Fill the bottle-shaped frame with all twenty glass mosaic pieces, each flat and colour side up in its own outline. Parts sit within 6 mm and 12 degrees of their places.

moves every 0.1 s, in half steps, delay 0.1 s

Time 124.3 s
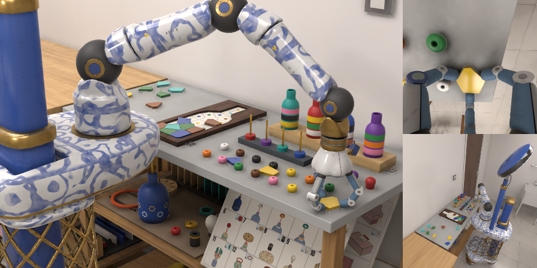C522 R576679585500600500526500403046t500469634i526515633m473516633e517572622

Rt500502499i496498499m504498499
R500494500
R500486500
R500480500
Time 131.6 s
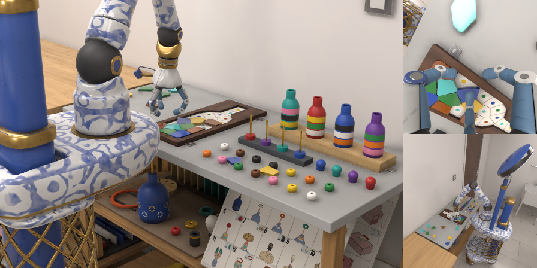C522 R472670722493600502568504573051t500466635i529517634m471517634e465539678

R415508505493602495500
R415510505495600495500
R421510504495590493500
R433510501497578494500
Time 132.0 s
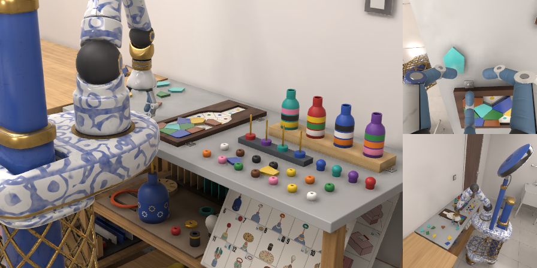C522 R455672723497600501600503508051t500466635i529517634m471517634e446538683

R455506502499554496500
R476504501500528500500
R490502499500512500500
hold
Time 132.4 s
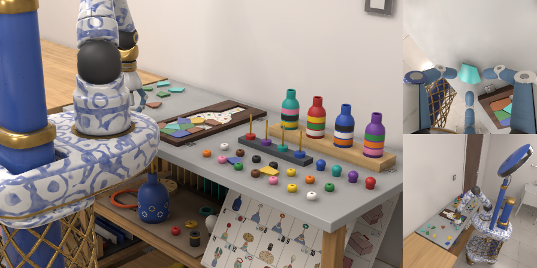C522 R446673724500600500597500474052t500466635i529517634m471517634e434540684

hold
hold
R502506500
R504514501500498502500
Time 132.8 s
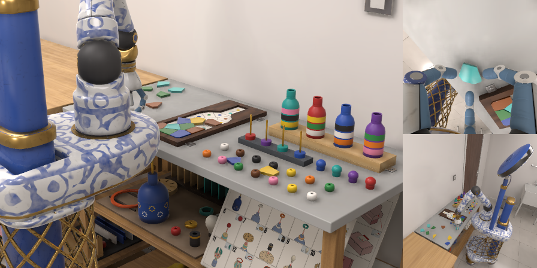C522 R446673724500600500596500473052t500466635i529517634m471517634e433540684

R504520501
R500522500
R498520500
R500514500
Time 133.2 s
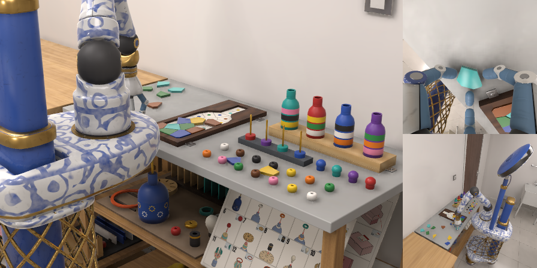C522 R447677724499600500597500474052t500466635i529517634m471517634e434542687

hold
hold
hold
R500502500t500506497i496497498m505498498
hold
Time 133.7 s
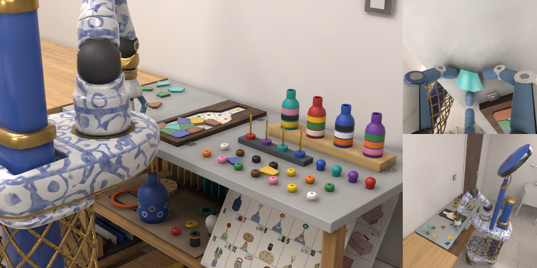C522 R447679724499600500597501474052t500466635i529517634m471517634e435543689

R500504500t500504498i496498498
Ri496498500m504497500
Ri495498500m504497500
Ri500501500m500499500
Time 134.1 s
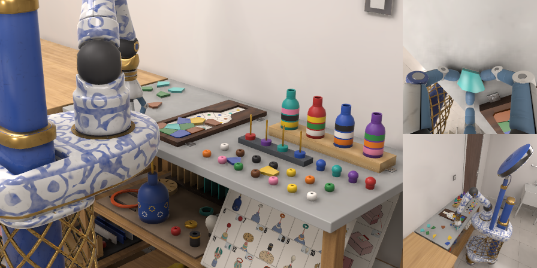C522 R447680724499600500597501474042t500471632i525514633m475515633e435544689

Rt500498500i498499498m503499498
Rt500499501i497498498m504499498
R500494500t500502499i494497498m506497498
R500486500
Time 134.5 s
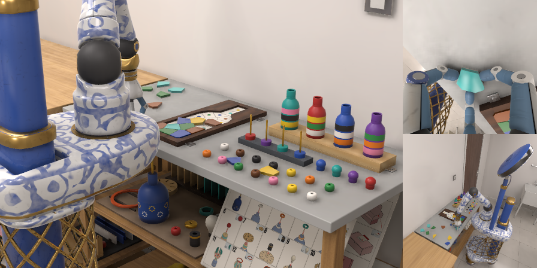C522 R447679724499600500597501474041t500470633i524513632m477513632e435544689

R500482500i495498499
R502480500
R508468501496498501500
R518458502494492503500
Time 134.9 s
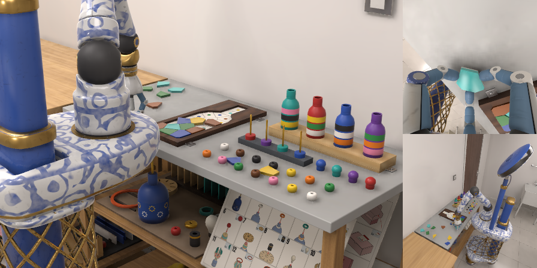C522 R447675724499600500597501475039t500470632i524513633m477513633e434542687

R546468504491480505500i495498498
R578482508489470507500
R603494511491460507500
R618498511493452507500
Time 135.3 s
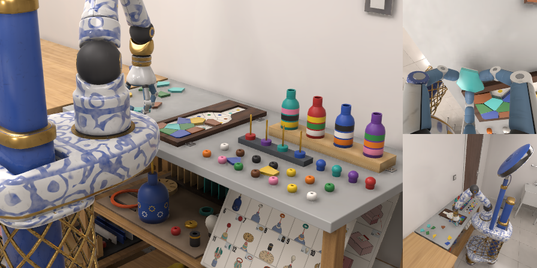C522 R459669725496600492600503491039t500471632i524513633m477513633e441540685

R622502510495450509500
R622506512497452510500
R623508512497452510500
R620506509497452510500
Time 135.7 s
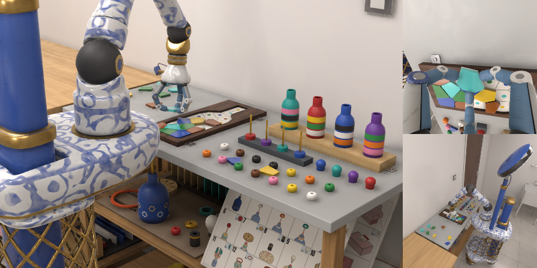C522 R485670727492599486596511527039t500471632i524513633m477513633e458546689

R610506508499456508500
R596506508499462508500
R564504506499474506500
R534502502500486502500
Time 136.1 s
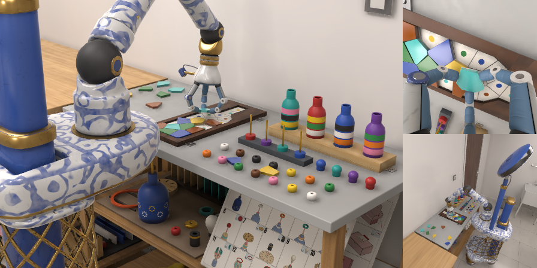C522 R507672728490598482582518554039t500471632i524513633m477513633e474556691

Rt500501500m505499498
R502500500
hold
hold
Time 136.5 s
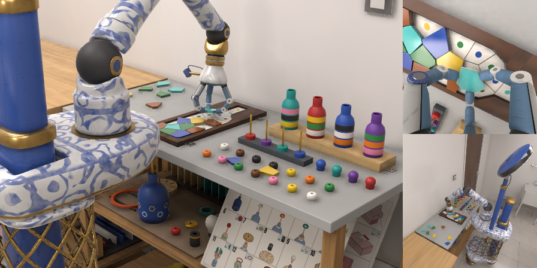C522 R510672728491598481580519557039t500470633i524513633m477513633e477558691

R496500501504502502500
R494502501505506505500
R496504501505506505500
R498506502506506503500
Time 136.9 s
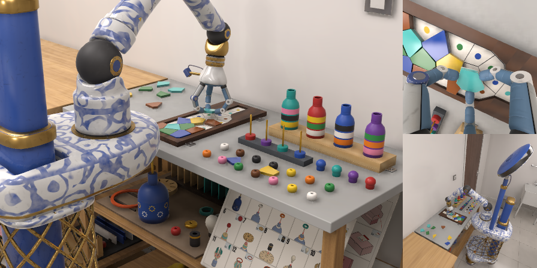C522 R509672728488598484581519555039t500470633i524513633m477513633e477558690

R498508500
R498508500
R500512500
R500512500
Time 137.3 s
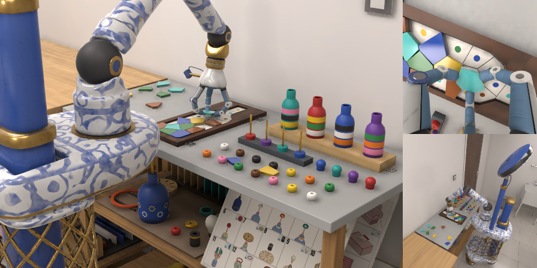C522 R509674729487598486582518554039t500470633i524513633m477513633e478558690

R500510500
R500506500
hold
hold
